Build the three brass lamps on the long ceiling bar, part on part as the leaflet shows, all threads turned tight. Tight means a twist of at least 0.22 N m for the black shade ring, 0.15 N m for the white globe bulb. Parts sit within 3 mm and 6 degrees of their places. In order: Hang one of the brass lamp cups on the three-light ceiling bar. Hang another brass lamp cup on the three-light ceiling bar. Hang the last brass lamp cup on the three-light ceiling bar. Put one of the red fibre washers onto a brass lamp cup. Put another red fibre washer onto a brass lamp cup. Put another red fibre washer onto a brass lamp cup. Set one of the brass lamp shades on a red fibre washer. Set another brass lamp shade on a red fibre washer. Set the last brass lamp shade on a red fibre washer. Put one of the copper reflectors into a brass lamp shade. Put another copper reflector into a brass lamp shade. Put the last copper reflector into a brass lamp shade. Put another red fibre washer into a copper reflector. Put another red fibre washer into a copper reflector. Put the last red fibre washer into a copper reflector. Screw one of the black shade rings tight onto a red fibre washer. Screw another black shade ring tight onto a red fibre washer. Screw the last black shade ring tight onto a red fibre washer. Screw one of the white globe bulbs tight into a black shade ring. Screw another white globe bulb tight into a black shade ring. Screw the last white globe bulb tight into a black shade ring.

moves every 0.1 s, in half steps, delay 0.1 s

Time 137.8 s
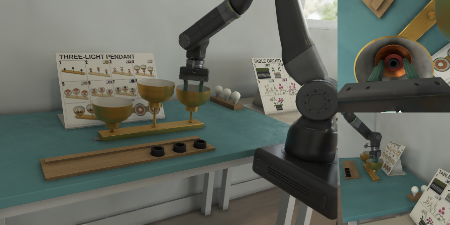C518 R524581545500600500402500522046e569458496

hold
hold
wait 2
R503488500
R503468500
R502444497
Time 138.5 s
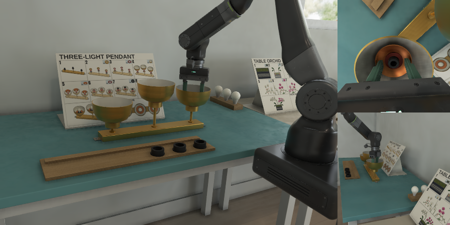C518 R524580545500600500402500522052e569458496

R502428494499496502500
R506430482500486500500
R511446466500468500500
R515468444500450500500
R515486426500432500500
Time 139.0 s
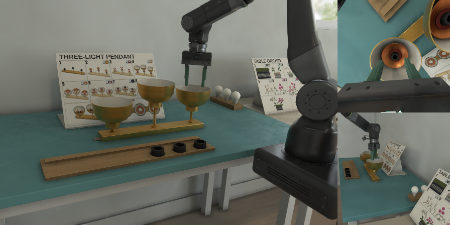C518 R525565542500600500401500510052e579453489

R512496414500422500500
R507500410500418500500
R502508414498416499500
R495524416498418499500
R487540420499420502500
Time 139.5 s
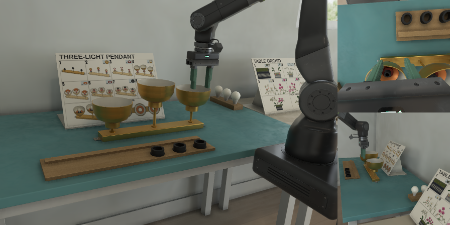C518 R528564520500600500417500444052e588449478

R484554425499424502500
R478562429500426500500
R473564430500426500500
R467564430498426499500
R462562434497426500500
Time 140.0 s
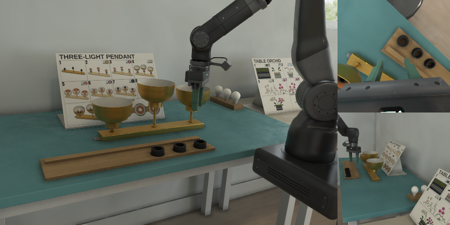C518 R523576502500600501468501405052e579451474

R458562436499430502500
R457558440499434502500
R462550451500444500500
R471536466499458502500
R483520480499476502500
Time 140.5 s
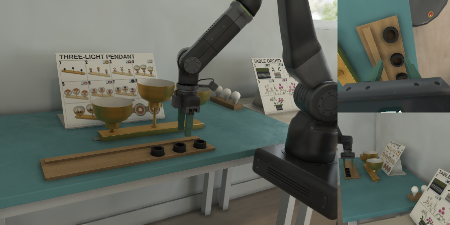C518 R512594484501600500536500407052e561458468

R495506494499490502500
R500500500
hold
hold
R502508501
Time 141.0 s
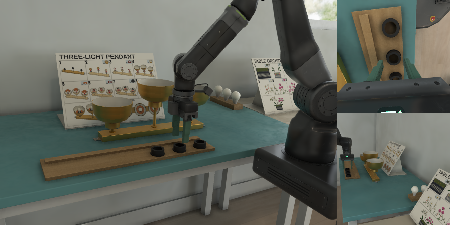C518 R510597481500600500546500411052e558460467

R502520501
R502528501
R503530500
R501526498
R501518498500500500495
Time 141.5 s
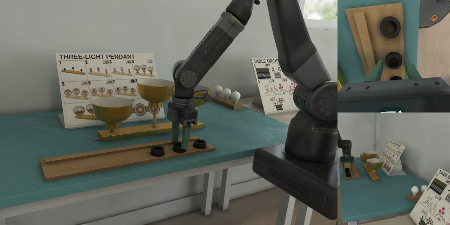C518 R510603481500600500546500411052e553463467

R502508501
hold
hold
hold
R500498500500500500495
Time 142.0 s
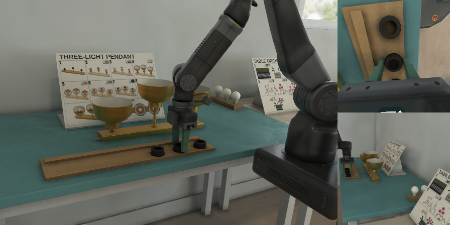C518 R510605481500600500546500411047e551464467

hold
R502498501500500500495
hold
R503500500500500500495
R500496500
R499480502500496500500
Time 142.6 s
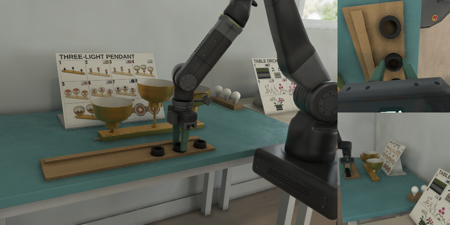C518 R510605481500600500546500411041e551464467

R492460504500490500500
R476442512500472500500
R457434520500452500500
R444434528500436500500
R437438530500428500500
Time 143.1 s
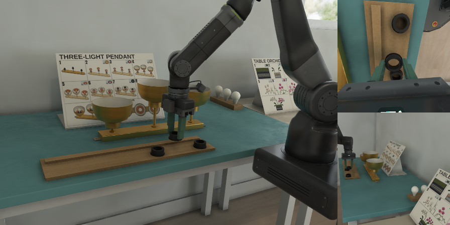C518 R504594483500600500563500422041e557460468

R434440531500426500500
R433440532502426501500
R433440532500424503500
R434442531499424502500
R433450532500422500500
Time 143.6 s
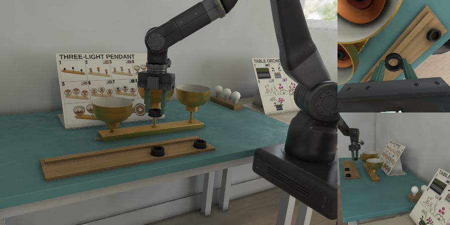C518 R487577491500600500598500479041e556461472

R432460534500420500500
R429476534500418500500
R429490534502416501500
R428498533500416503500
R429500534499418502500
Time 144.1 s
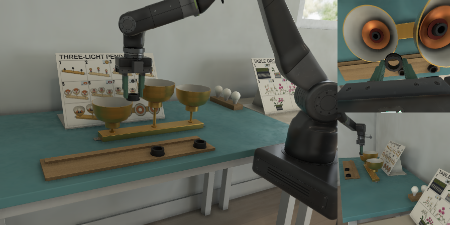C518 R467569500501600500586499551041e546468476

R437508530500426500500
R448518523502438501500
R466536515500458503500
R483550510499478502500
R496550505500492500500
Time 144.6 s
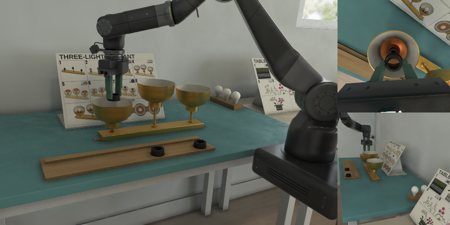C518 R452573506500600500542500591041e533479479

R500540500
R504520498
hold
hold
hold
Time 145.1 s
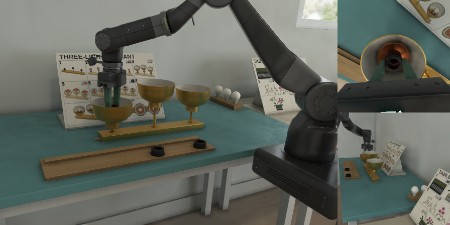C518 R451582507500600500538500592041e530483480

R501506498
R502512497
R504516498
R503514500
R503512500
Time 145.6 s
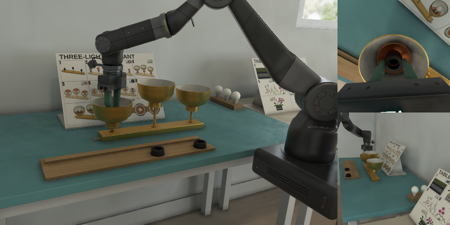C518 R451585507500600500539500592041e529484480

R503510500500508500500
R503506500500548500500
R501502498500592500500
R501500498500616500500
R501500498500620500500
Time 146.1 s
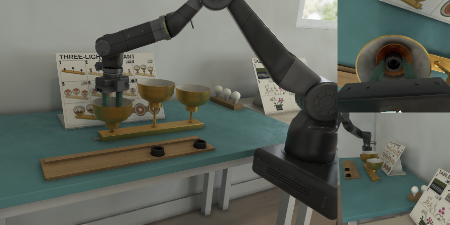C518 R451587507500600500575500566041e528485480

R501500498500622500500
R501500498500622500500
R501500498500620500500
R501500498500620500500
R500500500500620500500
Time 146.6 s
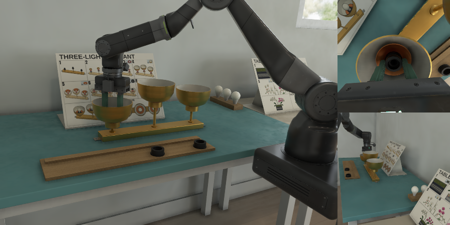C518 R451587507500600500593500463041e528485480

R500500500500620500500
R500500500500622500500
R500500500500622500500
R500500500500620500500
R500500500500620500500
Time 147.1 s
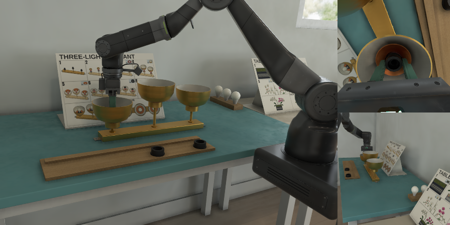C518 R451587507500600500508500400041e528485480

R500500500500620500500
R500500500500620500500
R502500501500622500500
R503500500500622500500
R503500500500620500500
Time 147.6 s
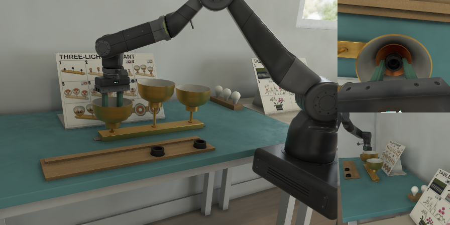C518 R451587507500600500421500439041e528485480

R503500500500620500500
R503500500500622500500
R503500500500622500500
R501500498500620500500
R501500498500620500500
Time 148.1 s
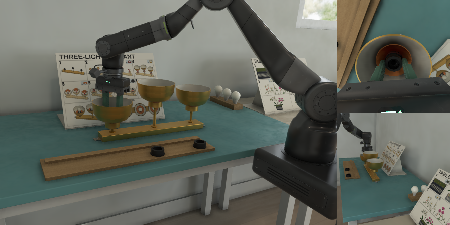C518 R451587507500600500410500544041e528485480

R501500498500620500500
R501500498500612500500
R501498498500572500500
R503498500500528500500
hold
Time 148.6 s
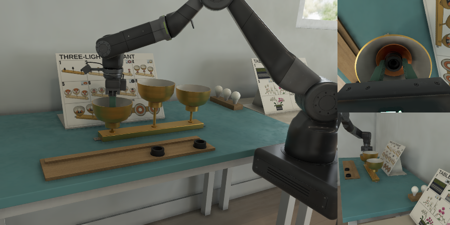C518 R451587507500600500486500599041e529485480

hold
R501498498500500500510
R501498498500500500507
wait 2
R503498500500492500500
R502498501500450500500
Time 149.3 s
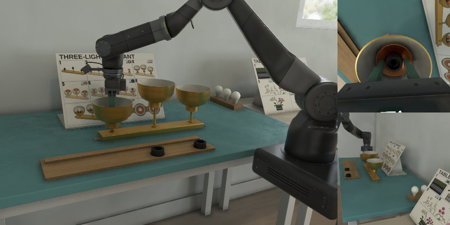C518 R451587507500600500487500599048e528485480

R502498501500406500500
R503498500500384500500
R503498500500380500500
R503498500500378500500
R503498500500378500500
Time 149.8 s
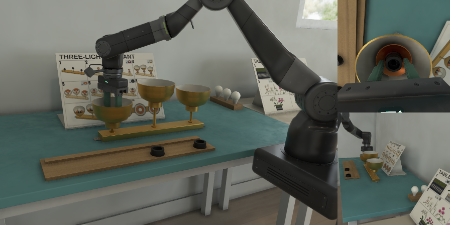C518 R451587507500600500420500560048e528485480

R501498498500378500500
R500498500500378500500
R501498498500378500500
R503498500500378500500
R503498500500378500500
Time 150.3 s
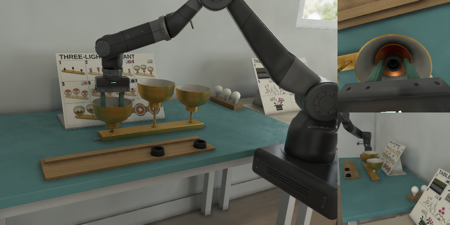C518 R451587507500600500411500455048e528485480

R503498500500380500500
R501498498500380500500
R501498498500378500500
R503498500500378500500
R503498500500378500500
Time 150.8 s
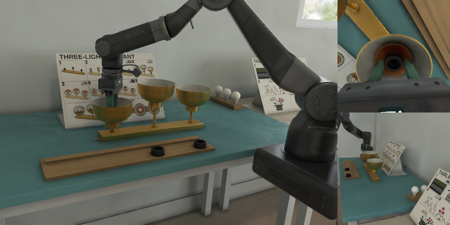C518 R451587507500600500502500400048e528485480

R503498500500378500500
R501498498500378500500
R504498498500380500500
R504498498500380500500
R503498500500378503500
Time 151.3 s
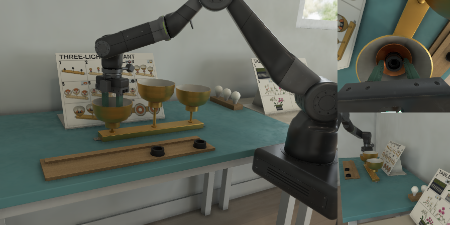C518 R451587507500600500590499457048e528485480

R503498500499386502495
R503498500500428500500
hold
R501498498502496501500
R503498500500500500495
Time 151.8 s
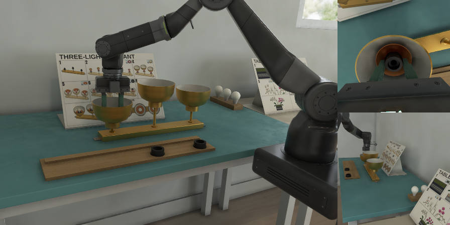C518 R451588507500600500595500532043e528485480

R503498500500500500500
R503498500500500500495
hold
R503498500500508500500
R501498498500550500500
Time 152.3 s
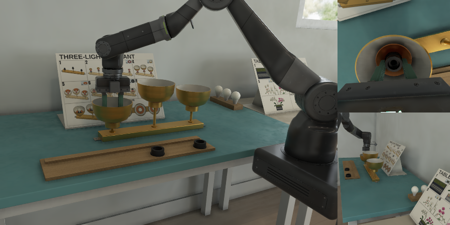C518 R451588507500600500595500532040e528485480

R501498498500594500500
R500498500500616500500
R500498500500622500500
R500498500500622500500
R500498500500622500500
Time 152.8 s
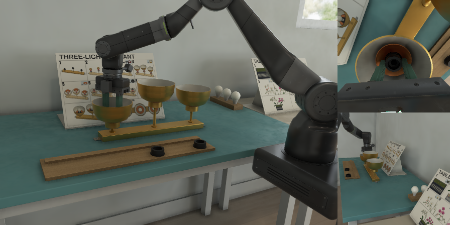C518 R451588507500600500584500445040e528485480

R502498501500622500500
R502498501500622500500
R502498501500622500500
R502498501500622500500
R502498501500622500500
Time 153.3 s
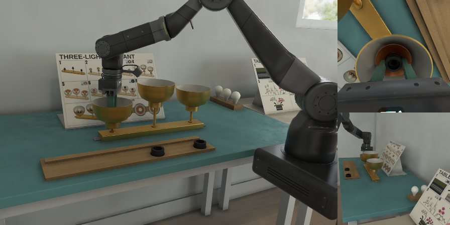C518 R451588507500600500488500401040e528485480

R503498500500622500500
R503498500500620500500
R503498500500620500500
R503498500500622500500
R503498500500622500500
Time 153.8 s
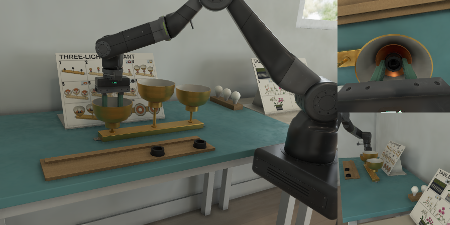C518 R451588507500600500410500457040e528485480

R503498500500622500500
R503498500500622500500
R503496500500622500500
R503496500500622500500
R503496500500622500500
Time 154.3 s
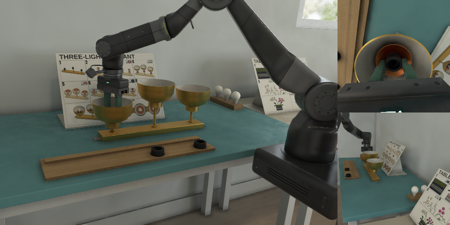C518 R451588507500600500429500571040e528485480

R501496498500614500500
R501496498500572500500
hold
R502496501500504500500
hold
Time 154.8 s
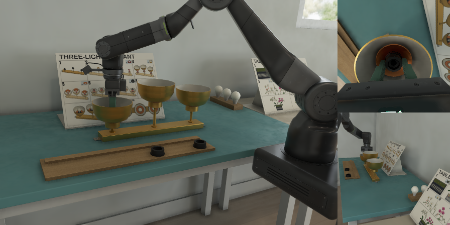C518 R451588507500600500487500599040e528485480

R502496501500500500510
R502496501500500500508
hold
R503498500
R502500497500492500500
R502500497500450500500
